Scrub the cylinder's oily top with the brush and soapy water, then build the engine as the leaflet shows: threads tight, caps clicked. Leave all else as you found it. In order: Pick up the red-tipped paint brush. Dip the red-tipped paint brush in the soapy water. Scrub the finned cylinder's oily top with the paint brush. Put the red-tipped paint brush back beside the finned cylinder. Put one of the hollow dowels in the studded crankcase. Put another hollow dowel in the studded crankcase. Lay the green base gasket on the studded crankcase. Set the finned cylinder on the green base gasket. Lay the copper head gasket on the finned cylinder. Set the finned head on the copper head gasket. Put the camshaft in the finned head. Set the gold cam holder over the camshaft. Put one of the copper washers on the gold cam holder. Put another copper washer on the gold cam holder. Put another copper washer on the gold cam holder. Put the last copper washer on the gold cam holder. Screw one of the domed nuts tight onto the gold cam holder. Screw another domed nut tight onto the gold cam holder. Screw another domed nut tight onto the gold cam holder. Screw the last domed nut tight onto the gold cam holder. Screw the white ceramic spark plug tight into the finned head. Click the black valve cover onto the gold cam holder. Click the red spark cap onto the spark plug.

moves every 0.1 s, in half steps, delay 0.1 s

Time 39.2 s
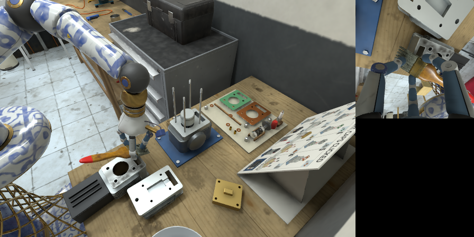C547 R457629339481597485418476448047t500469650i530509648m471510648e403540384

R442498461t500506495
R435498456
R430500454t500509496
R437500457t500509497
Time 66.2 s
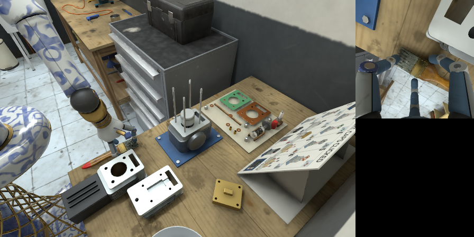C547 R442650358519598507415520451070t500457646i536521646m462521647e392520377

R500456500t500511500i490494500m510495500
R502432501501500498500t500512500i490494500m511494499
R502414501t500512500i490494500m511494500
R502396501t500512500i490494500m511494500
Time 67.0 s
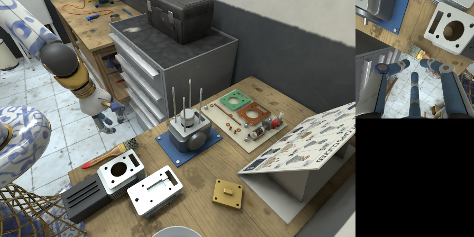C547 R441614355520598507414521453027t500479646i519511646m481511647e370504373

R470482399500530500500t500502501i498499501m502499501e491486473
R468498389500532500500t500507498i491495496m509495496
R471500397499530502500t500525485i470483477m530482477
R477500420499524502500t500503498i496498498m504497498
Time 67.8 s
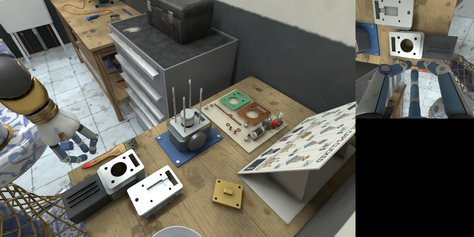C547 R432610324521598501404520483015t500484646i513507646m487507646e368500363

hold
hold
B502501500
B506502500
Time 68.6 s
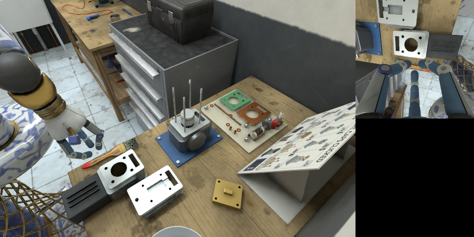C547 R436610329520598500404520483019t500483647i515509646m485508646e371500367

B527510500
B530511501
B534513501
B537514500
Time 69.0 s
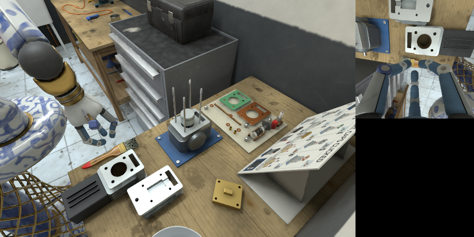C547 R443610339520598500404520483019t500483647i515509646m485508646e378500377

B539515500
B541516500
B544517500
B545517501
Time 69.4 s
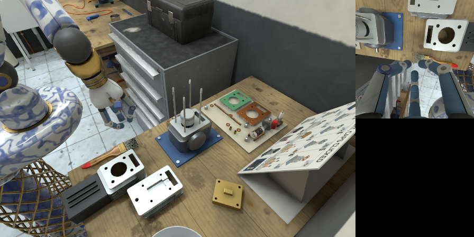C547 R454610355520598500404520483019t500483647i515509646m485508646e388500393

B546517501
B547518500
B548518500
B548518500
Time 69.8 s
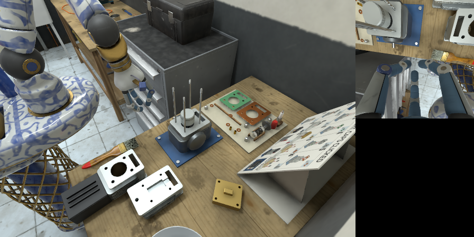C547 R467610373520598500404520483019t500483647i515509646m485508646e401500411

R500500500 B547518501
B546518501
B545517500
B543516500
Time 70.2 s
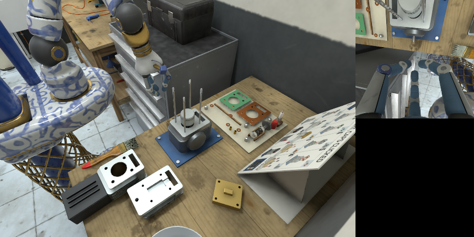C547 R479610392520598500404520483019t500483647i515509646m485508646e413500429

B541516500
B539515500
B536514500
B533513501
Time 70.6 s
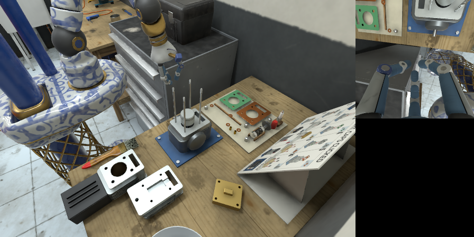C547 R490610408520598500404520483019t500483647i515509646m485508646e425500445

B530511501
B527510500
B523509500
B518507500
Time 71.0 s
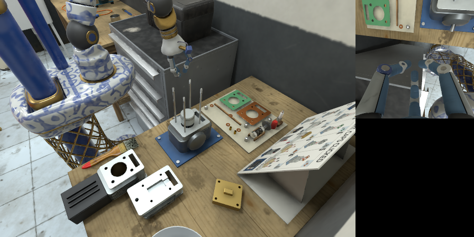C547 R498610419520598500404520482019t500483647i515509646m485508646e433500457

B514505500
B510504500
B506502500
hold
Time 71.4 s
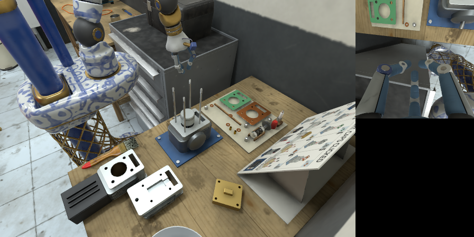C547 R502610424520598500404520482019t500483647i515509646m485508646e437500463

hold
hold
hold
hold
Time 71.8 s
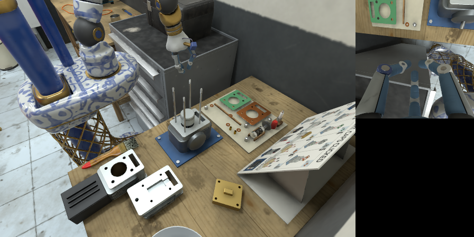C547 R502610424520598500404520482019t500483647i515509646m485508646e437500463

hold
R508494497495470502500
R517488494489442502500
R521488491486432503500
R521488491486432503500
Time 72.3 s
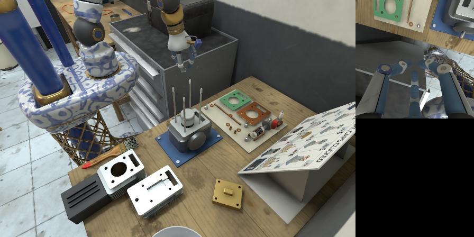C547 R504608423519598501410518461019t500483647i515509646m485508646e438499461

R523486491488432504500
R521486491489432502500
R520488493489432502500
R520488493489430502500
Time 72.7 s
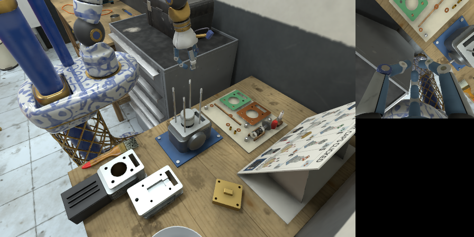C547 R508606421517599500441510420019t500483647i515509646m485508646e440499456

R520488493490430505500
R521488491490432505500
R521488491490432503500
R520488493490432503500
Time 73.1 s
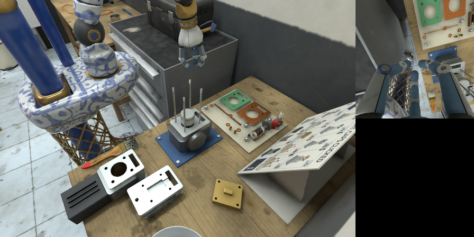C547 R512603420514599500490501400019t500483647i515509646m485508646e442499453

R520488493490432503500
R521488491492430503500
R519488490492430503500
R521488491493432502500
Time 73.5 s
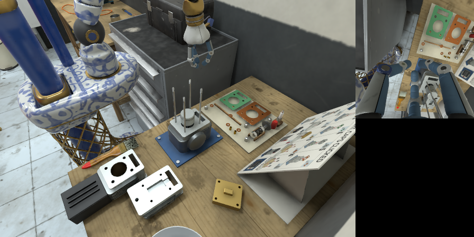C547 R517600418512599500542495409019t500483647i515509646m485508646e445500450

R520488493493432502500
R520488493492430503500
R520488493492430503500
R521490491495430502500e517508494
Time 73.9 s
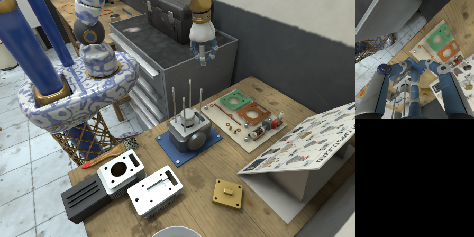C547 R521597416510599500582492444019t500483647i515509646m485508646e448501446

R521490491495430502500
R521490491495432502500
R520490493495432502500
R520490493495430502500
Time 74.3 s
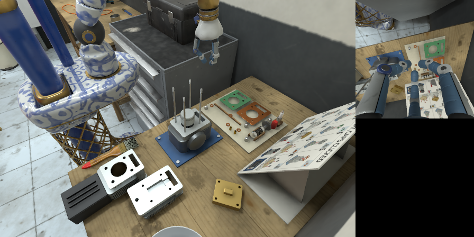C547 R526595414508600501599492493019t500483647i515509646m485508646e452503444

R521488491495430502500
R519488490495430502500
R520490493497430503500
R520492493497430503500
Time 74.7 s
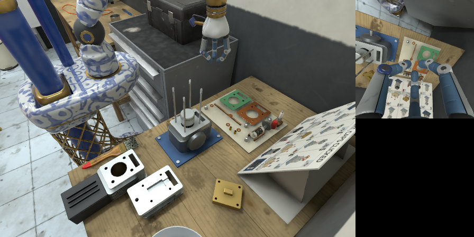C547 R530593412506600500589495546019t500483647i515509646m485508646e455504441

R521492491497430503500
R521490491497432503500
R521490491497432501500
R520492493499430502500
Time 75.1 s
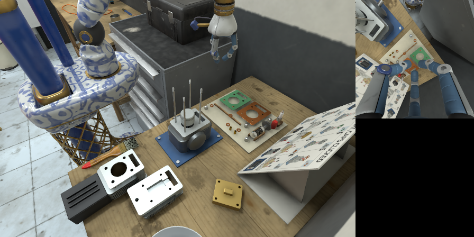C547 R534591410503600500554498584019t500483647i515509646m485508646e459507437

R520494493499430502500
R521496491499430502500
R518502492499434502500
R515506493499442502500
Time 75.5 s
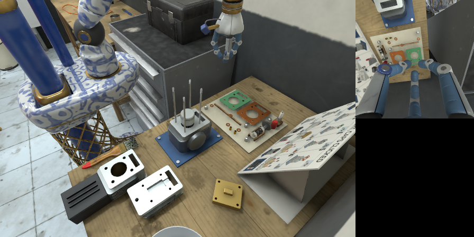C547 R539589408501600500503500600019t500483647i515509646m485508646e463510433

R510504495499464502500
hold
hold
hold
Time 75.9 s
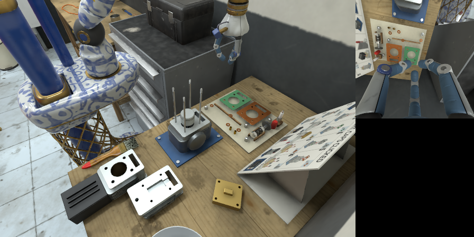C547 R541590407500600500475500597019t500483647i515509646m485508646e465512430

R501518485500508500500
R503538469500516500500
R507558453500524500500
R510570442499530497500
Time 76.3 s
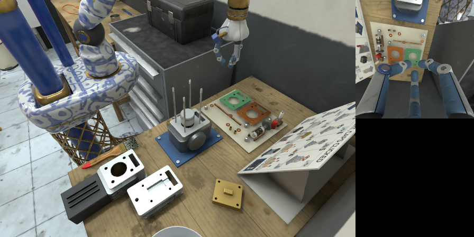C547 R541594404500600500480500598019t500483647i515509646m485508646e467514429

R511576438499532497500e535540481
R509578437500532500500
R510580440500530500500
R510580442498530499500
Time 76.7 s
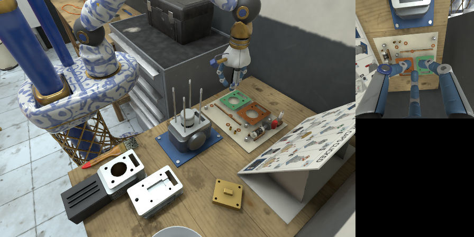C547 R544613389500600500507500600019t500483647i515509646m485508646e476526422

R507578443498530499500
R507576449499526497500
R506564462499518497500
R503548475498512499500
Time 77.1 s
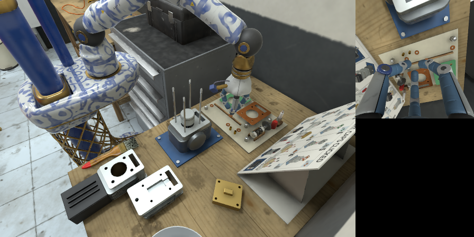C547 R546628379500600500525500597019t500483647i515509646m485508646e481536417

R502526490
hold
hold
hold
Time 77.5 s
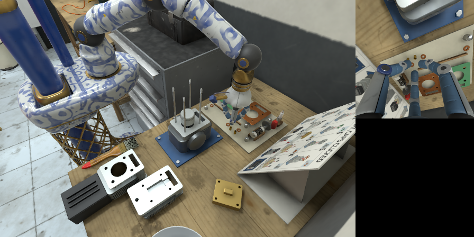C547 R546635375500600500531500595019t500483647i515509646m485508646e483540414

hold
R502520501501502498500
R506542502
R504550501502500501500
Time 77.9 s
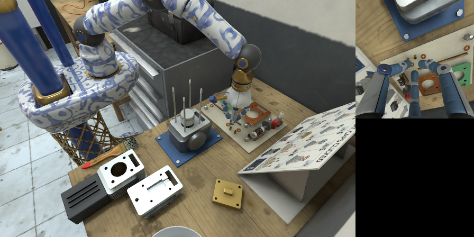C547 R547636375501600500531500595019t500483647i515509646m485508646e483541414

R500548500
R500536500
R499524502
R499512502
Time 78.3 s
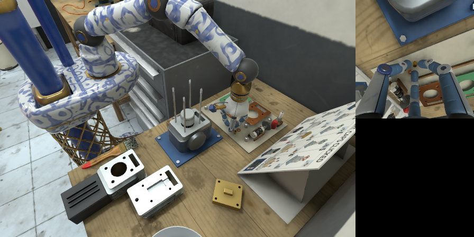C547 R547646375500600501531499595019t500483647i515509646m485508646e485547413

hold
hold
Rt500504499i498499500m502499500
Rt500506499i496498500m504498500
hold
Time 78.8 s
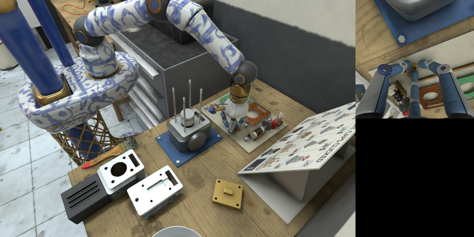C547 R547648376500600501531499595016t500485647i514508646m486508646e486548413

Rt500504500i496498500m504498500
Rt500504500i496498500m504498500
Ri496498500m504498500
Rt500499500i499499500m501499500
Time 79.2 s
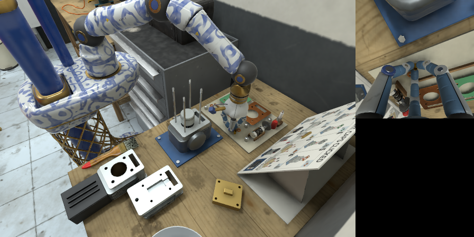C547 R547648376500600501531499595007t500490646i511506647m489506647e486548413

Rt500500499i498499498m502499498
Rt500501499
hold
hold
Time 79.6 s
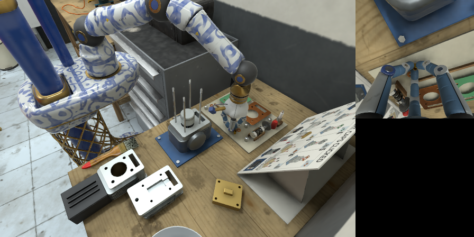C547 R547648376500600501531499595007t500490646i510506646m490506646e486548413

R500488500i499499500
R500478500
R500474500m501499500
R501470498i498499499
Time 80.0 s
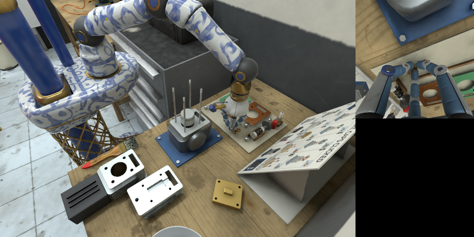C547 R547645376500600501531499595007t500490646i511506647m490506646e485546413

R500460500
R497446501500502500500m502499499
R494420500500506500500
R486400497500510500500
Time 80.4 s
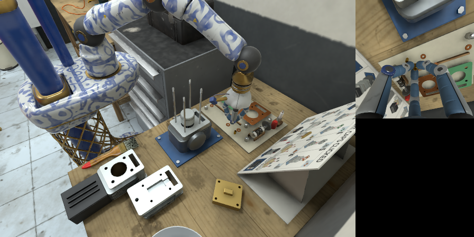C547 R547635376501600500532499595007t500490646i510506646m489506647e483541414

R476388495500518500500e471440519
R466386493500524500500m502500499
R455388495501532503500
R443394491501540503500
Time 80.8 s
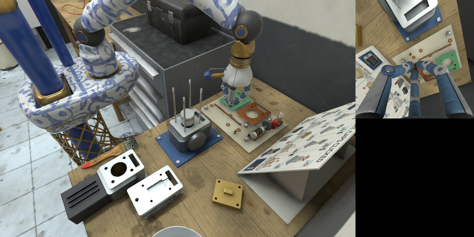C547 R539607374501600500549499587007t500490646i510506646m490506646e474524418

R433400489499548502500
R423408490499556502500
R414420489502562501500
R409434487502566501500
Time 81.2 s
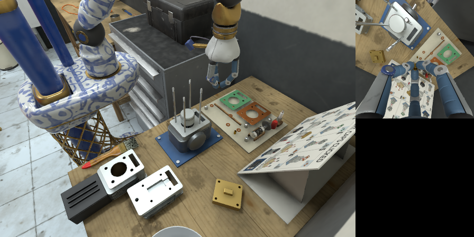C547 R525589372501600499576499565007t500490646i510506646m490506646e464513422

R406450488501568503500
R406462488501568503500
R406480488501568503500m501499500
R413498488499564502500
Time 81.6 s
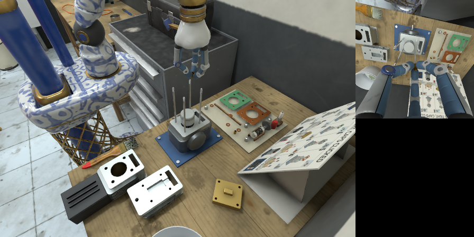C547 R505579370501600500598499519007t500490646i510506646m490506646e450503427

R435516490499546502500
R462528494501528503500m502499499
R484520498
R496506500499504502500
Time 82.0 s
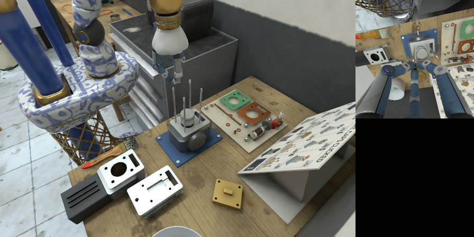C547 R492583368501600500599499489007t500490646i510506646m490506647e443499428

hold
hold
R500508494m501499499
R499516491
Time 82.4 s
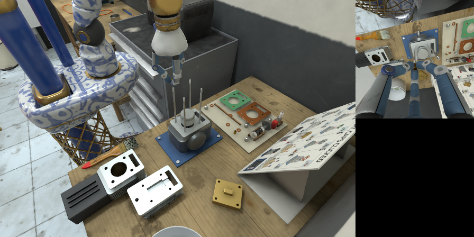C547 R492583368500600499599500488007t500490646i510506646m490506647e443499429

R500516494
R501510498
R500508500
R500506500
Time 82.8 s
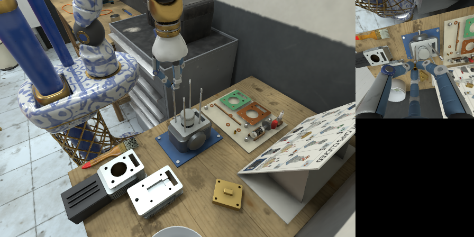C547 R492586367500600499599500488007t500490646i510506646m489505646e444500428

R500504500
hold
hold
hold
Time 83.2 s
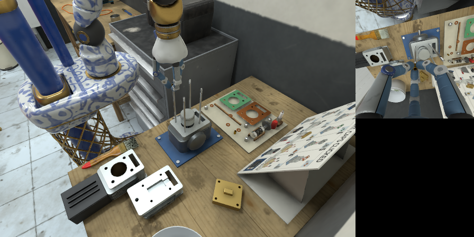C547 R492587367500600499599500488007t500490646i510506646m489505646e445500428

R500508500
R500518500
R500522500
R500522500
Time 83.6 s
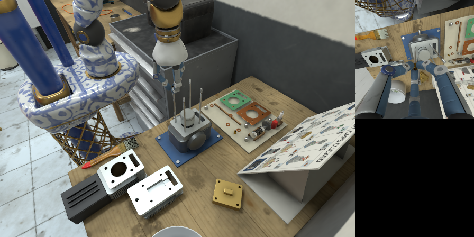C547 R492590367500600500599500488007t500490646i510506646m489505646e446500427

hold
hold
R498500499
hold
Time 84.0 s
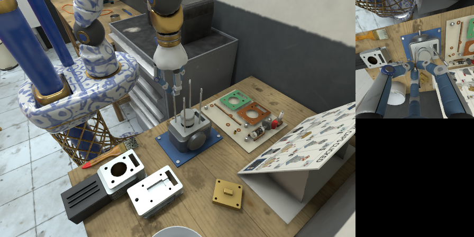C547 R492592367500600500599500488007t500490646i510506646m489505646e446501427

R500502500
R500518500
R500540500
R500556500
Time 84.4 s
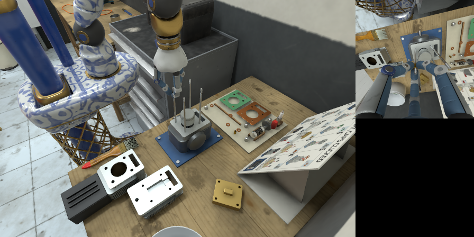C547 R492595367500600499599500488007t500490646i511506646m489505646e447501427

R498564499499500497500m501500500
R498554499498500489500
R496538500498500478500
R493522502496500471500
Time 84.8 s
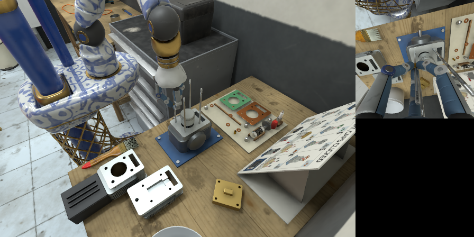C547 R492607367506600499599494488007t500490646i511506646m490506647e450503425

R491514501495500468500
R493512502496500466500m502499499
R493512502498500467500
R491512501498500467500
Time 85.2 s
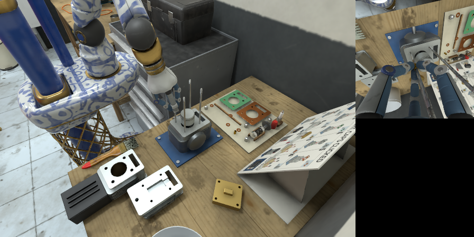C547 R492611367530595496595470489007t500490646i511506647m489506647e441499422

R491512501497500469500
R493506502497502480500
hold
hold
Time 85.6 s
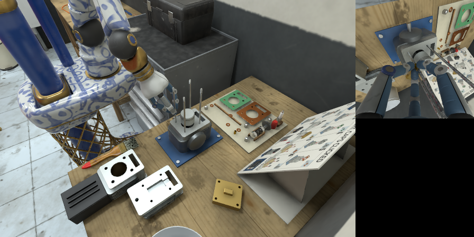C547 R491613367547588494588453489007t500491646i512506647m489506647e435498418

hold
hold
R500500500
hold
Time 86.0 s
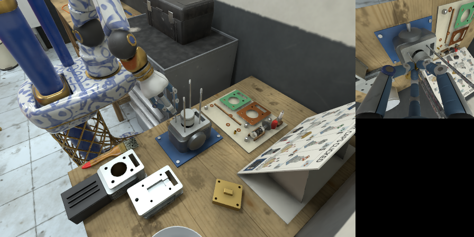C547 R491613367547588494587453489007t500491646i511506647m489506647e434498418

hold
hold
R500518500
R498538499e526514482
R498548499
